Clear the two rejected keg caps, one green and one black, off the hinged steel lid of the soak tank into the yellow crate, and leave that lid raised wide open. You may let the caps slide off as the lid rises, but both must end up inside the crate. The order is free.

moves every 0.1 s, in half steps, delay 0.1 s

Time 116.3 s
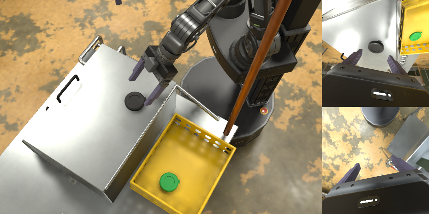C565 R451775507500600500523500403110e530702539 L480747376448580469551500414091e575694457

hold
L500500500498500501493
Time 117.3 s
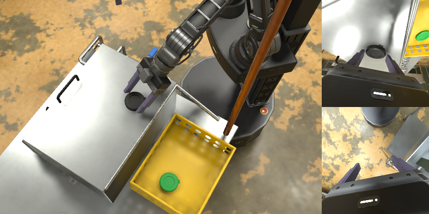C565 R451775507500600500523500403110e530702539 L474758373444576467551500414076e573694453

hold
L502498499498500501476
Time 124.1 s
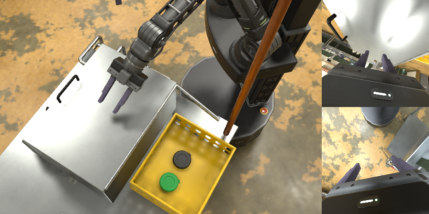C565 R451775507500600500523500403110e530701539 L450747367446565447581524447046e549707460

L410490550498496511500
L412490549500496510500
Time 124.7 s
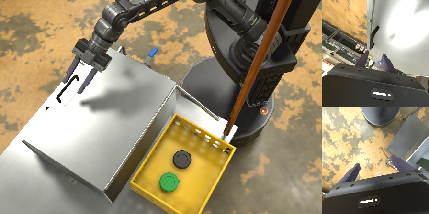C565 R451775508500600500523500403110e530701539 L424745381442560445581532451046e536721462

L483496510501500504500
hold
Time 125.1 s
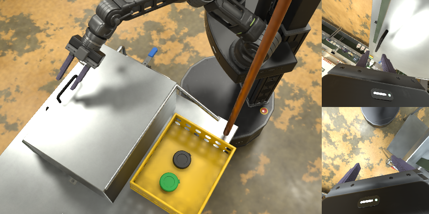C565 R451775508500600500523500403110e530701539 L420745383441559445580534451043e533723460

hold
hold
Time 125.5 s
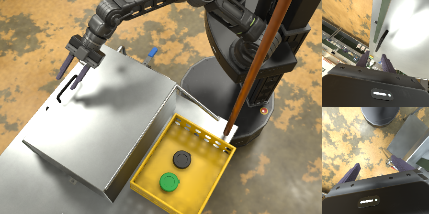C565 R451775508500600500523500403110e530701539 L420745383441559445580534451043e533723460

L505498496
hold
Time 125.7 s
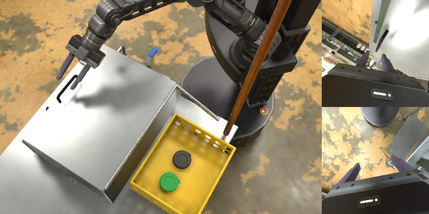C565 R451775508500600500523500403110e530701539 L420745383441559445580534451043e533723460

hold
hold
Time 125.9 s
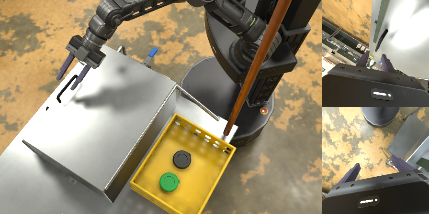C565 R451775507500600500523500403110e530701539 L420745383441559445580534451043e533723460

L495520496500500500493
L487542492500500500460
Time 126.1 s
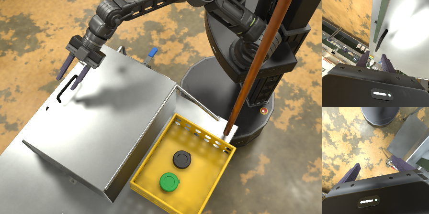C565 R451775508500600500523500403110e530701539 L420746383441560445580534451043e532724460

L486548495500500500460
L490538503500500500460
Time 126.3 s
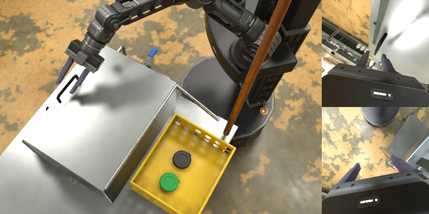C565 R451775507500600500523500403110e530701539 L418752382441560445580534451043e531726460

L497520502
L500506500500500500466
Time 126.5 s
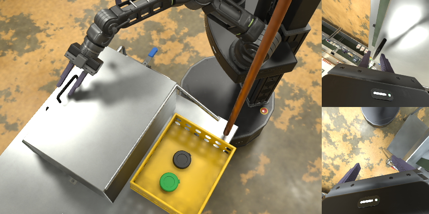C565 R451775508500600500523500403110e530701539 L417755382441560445580534451026e530727461

hold
hold
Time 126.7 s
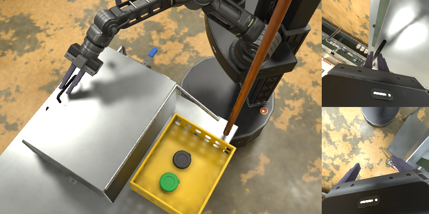C565 R451775508500600500523500403110e530701539 L417755383441559445580534451010e530727461

hold
hold
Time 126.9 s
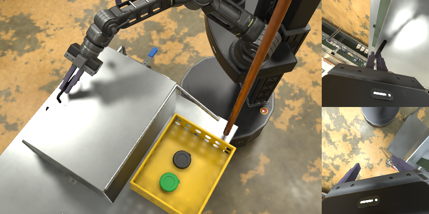C565 R451775508500600500523500403110e530701539 L417755383441559445580534451010e530727461

L509472496501500502500
L512442493502500503500
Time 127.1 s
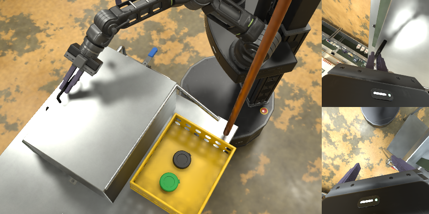C565 R451775508500600500523500403110e530701539 L417754382441559446580534451010e531727460

L522408489
L530394483502500506500e511472472
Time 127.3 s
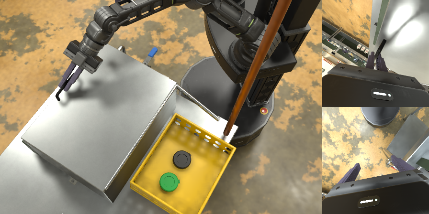C565 R451775507500600500523500403110e530701539 L418746382440560446579536451010e532723458

L539390478502498506500
L545392474501498504500
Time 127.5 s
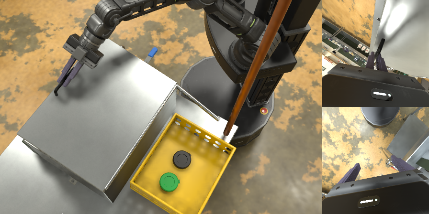C565 R451775508500600500523500403110e530701540 L421735380439559447579538451010e534720455

L552394469501498504500
L558400467502498506500
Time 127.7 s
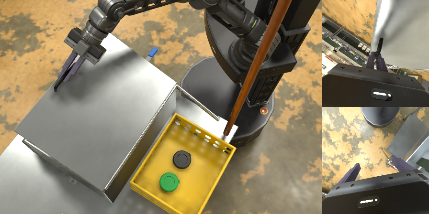C565 R451775508500600500523500403110e530701540 L425724377438559448578539452010e536716451

L564406462
L570412460501498504500
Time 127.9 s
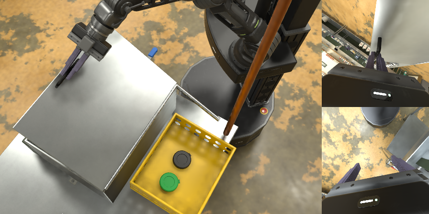C565 R451775508500600500523500403110e530701540 L431714374437558449577541452010e540712448

L576418455501498504500
L581424451501498504500
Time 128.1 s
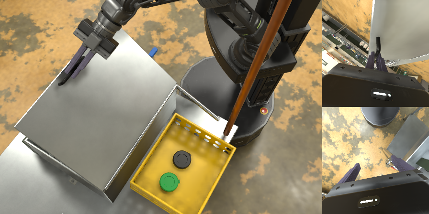C565 R451775508500600500523500403110e530701539 L438706369436558449577543453010e544708445

L584432449501498504500e536472481
L589438448501498504500e537474482
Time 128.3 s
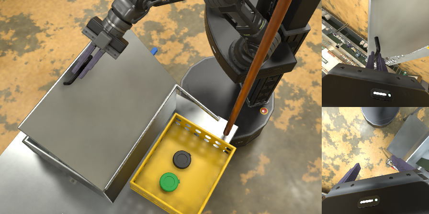C565 R451775507500600500523500403110e530701539 L446699364435557450576545453010e548704442

L592448446500498503500
L593456445500498503500
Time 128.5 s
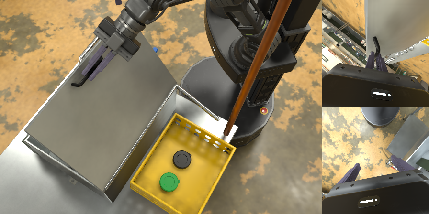C565 R451775507500600500523500403110e530701539 L455693359434556450575547453010e553701440

L597464442501498504500
L598472441501498504500
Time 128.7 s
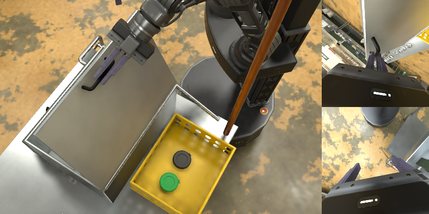C565 R451775507500600500523500403110e530701539 L464689353433555451574549454010e559698438

L599482443500498503500
L598490444501498502500
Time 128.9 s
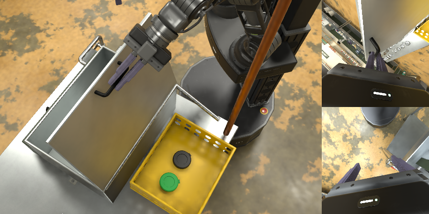C565 R451775507500600500523500403110e530701539 L474687347432554451573551455010e565695437

L589498448501500502500e541488484
L579504455501500502500e533492488
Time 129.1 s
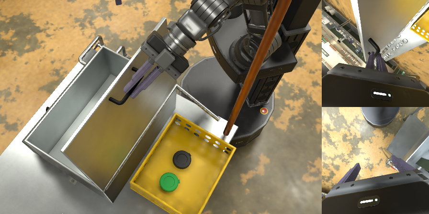C565 R451775507500600500523500403110e530702539 L484686341431554452572552455010e570694435

L560506467e524492492
L545506476500500500516
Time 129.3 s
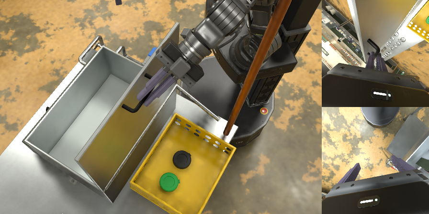C565 R451775507500600500523500403110e530702539 L490687337431553452572553455010e573693434

L526502488
L515500494
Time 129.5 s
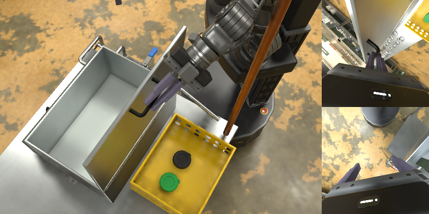C565 R451775507500600500523500403110e530702539 L492688336430553452572553455010e574692434

hold
hold
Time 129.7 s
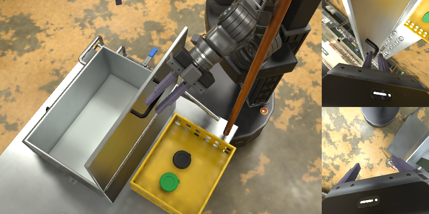C565 R451775507500600500523500403110e530702539 L493688335431554452572553455026e575692433

hold
hold
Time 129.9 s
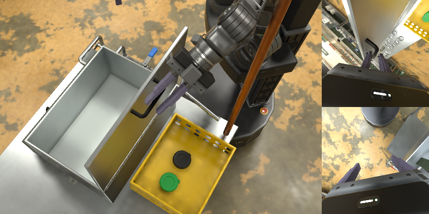C565 R451775507500600500523500403110e529702539 L493688335431554452572553455026e575692433

hold
hold
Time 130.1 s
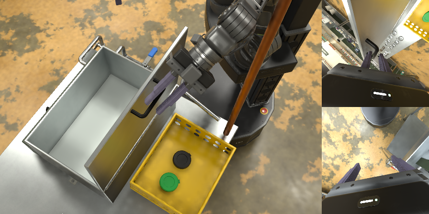C565 R451775507500600500523500403110e529702539 L493688335431554452572553455026e575692434

hold
L501500504
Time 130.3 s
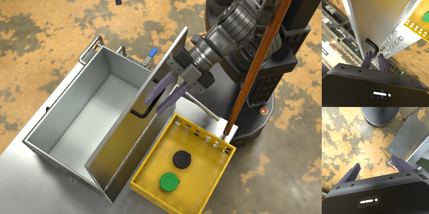C565 R451775507500600500523500403110e529702539 L493688335431554452572553455026e575692434

hold
L502498503
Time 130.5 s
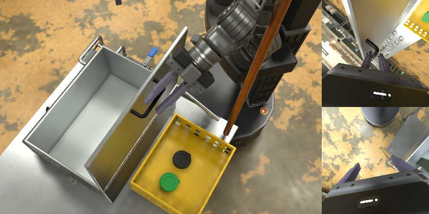C565 R451775507500600500523500403110e529702539 L493688336431554452572553455026e575692434

hold
hold
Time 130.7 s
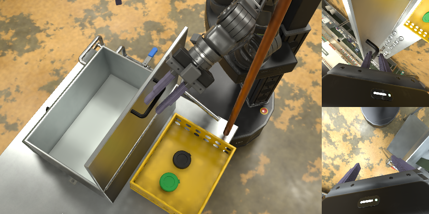C565 R451775507500600500523500403110e530702539 L493688336431554452572553455026e575692434

L522480509499494498503
L539458516496490495517
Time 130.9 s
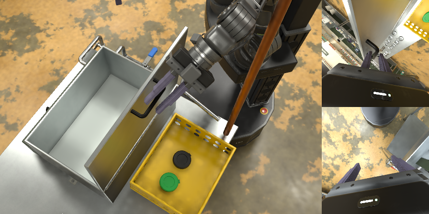C565 R451775507500600500523500403110e530702539 L494687336431554451573553456026e575692434

L549442528495490494500
L552436533495490494529
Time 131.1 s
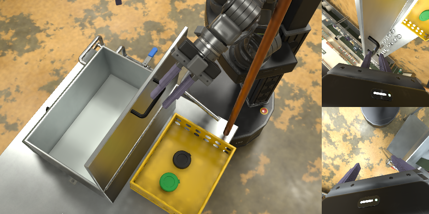C565 R451775507500600500523500403110e529702539 L500680339435554447576550458035e575692437

L552438533496492498500e525494506
L548444527496494501500e541492502
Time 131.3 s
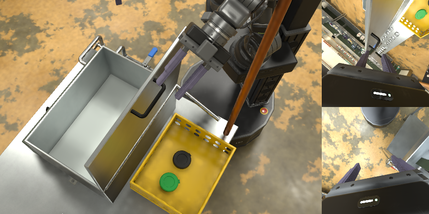C565 R451775507500600500523500403110e529702539 L505673342438554444578548460053e577692438

L539456518497498502500e535494496
L527470512e519498496
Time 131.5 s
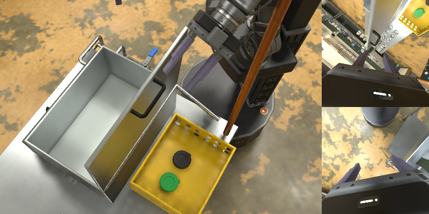C565 R451775507500600500523500403110e529702539 L510668345438552442578549460055e581691438

L515486506e508500497
Le503502500
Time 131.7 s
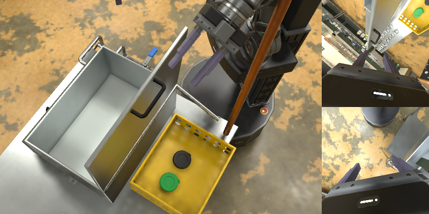C565 R451775507500600500523500403110e529701539 L511666345437552442578549460055e582691437

hold
hold
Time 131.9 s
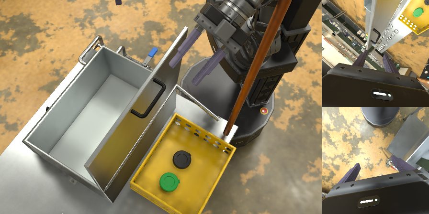C565 R451775507500600500523500403110e529701539 L511666345437553442578549460055e582691437

hold
hold
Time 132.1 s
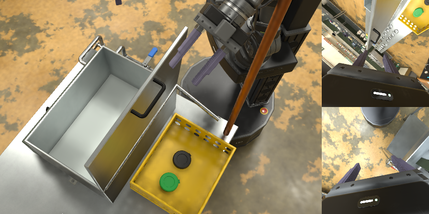C565 R451775507500600500523500403110e529701539 L511666345437553442578549460055e582691437

hold
hold
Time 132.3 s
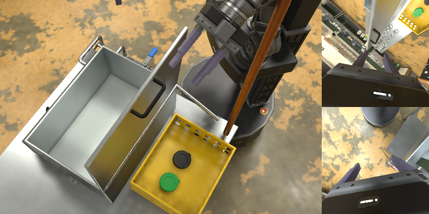C565 R451775507500600500523500403110e529701539 L511667345437553442578549460055e582691437

hold
hold
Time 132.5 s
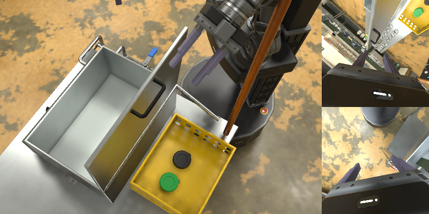C565 R451775507500600500523500403110e529701539 L511667345437553442578549460055e582691437

hold
hold
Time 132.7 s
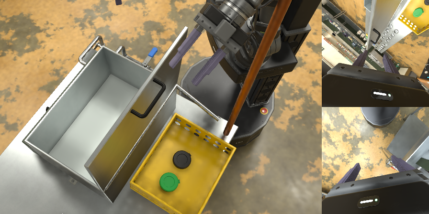C565 R451775507500600500523500403110e529701539 L511667345437553442578549460055e582691437

hold
hold
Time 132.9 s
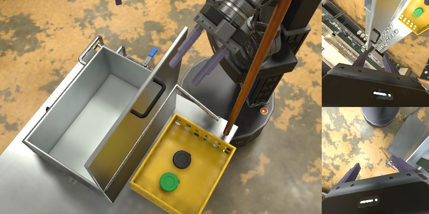C565 R451775507500600500523500403110e529701539 L511667345437553442578549460055e582691437

hold
hold
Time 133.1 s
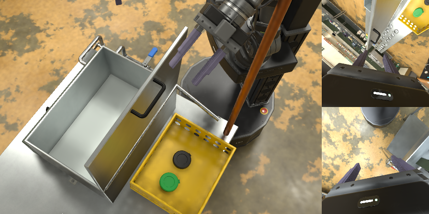C565 R451775507500600500523500403110e529701539 L511667345437553442578549460055e582691437

done
